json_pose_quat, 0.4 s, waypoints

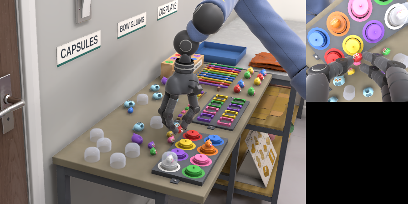R 511 -550 858, 2 0 -100, 96 -27 2, 16, tips 0 -19 177, 15 22 179, -15 17 177. Base. Camera 1520 265 1452, -68 -63 -37, -69 72 5
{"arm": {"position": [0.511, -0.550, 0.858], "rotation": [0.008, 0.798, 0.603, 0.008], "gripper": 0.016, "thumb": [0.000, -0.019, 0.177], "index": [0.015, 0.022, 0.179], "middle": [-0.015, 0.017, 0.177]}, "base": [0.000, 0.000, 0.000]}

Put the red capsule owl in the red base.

{"arm": {"position": [0.440, -0.552, 0.863], "rotation": [0.003, 0.814, 0.581, 0.001], "gripper": 0.002, "thumb": [0.000, -0.016, 0.176], "index": [0.015, 0.017, 0.177]}}
